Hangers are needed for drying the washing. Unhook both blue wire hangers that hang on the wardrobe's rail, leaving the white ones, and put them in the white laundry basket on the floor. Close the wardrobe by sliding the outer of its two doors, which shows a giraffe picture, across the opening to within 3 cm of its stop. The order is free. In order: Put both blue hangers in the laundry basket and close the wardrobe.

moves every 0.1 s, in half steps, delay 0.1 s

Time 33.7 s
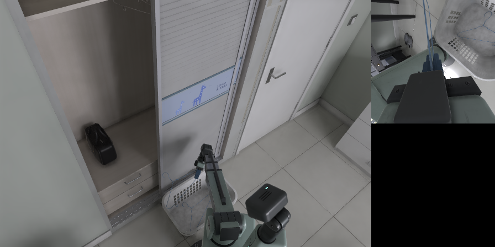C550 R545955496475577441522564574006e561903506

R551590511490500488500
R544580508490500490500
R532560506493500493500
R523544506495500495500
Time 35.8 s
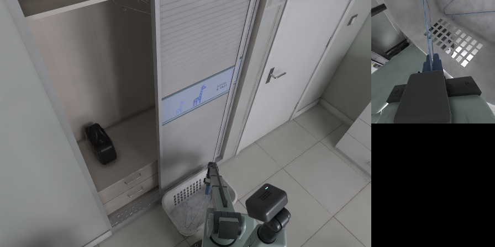C550 R572999502484559421543576548006e580986529

R520582511491504494500
R516564507493504495500
R511548506495504497500
R507532505498502498500
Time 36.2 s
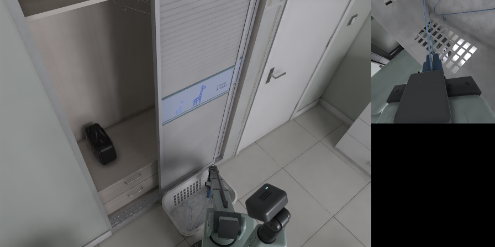C550 R576999504484554418548577542006e583999533

R505524503498500498500
hold
R502504502
hold
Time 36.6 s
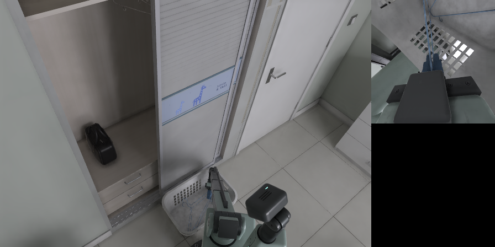C550 R577999504484553417549577541006e584999534

hold
R500498500500502500536
hold
R500500500500500500500
